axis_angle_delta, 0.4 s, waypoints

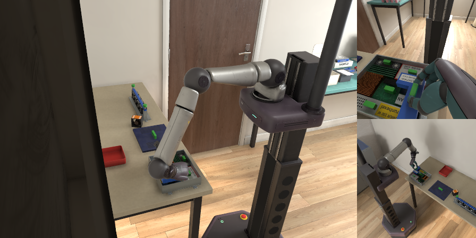R 475 43 939, 4 -60 -80, -100 -7 1, 14, tips 15 27 124, 15 67 125, 7 45 63, -10 42 56, -22 41 51. Base. Camera 763 1017 1801, -25 -83 -50, -96 27 3

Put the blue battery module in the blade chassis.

position: 0.1 0.0 -1.0; rotation: -0.27 -0.10 -0.96 0.8; gripper: 0.0; thumb: 0.1 1.3 -0.3; index: 0.2 -1.3 -0.3; middle: 0.0 0.0 0.0; ring: 0.0 0.0 0.0; little: 0.1 -0.1 0.1
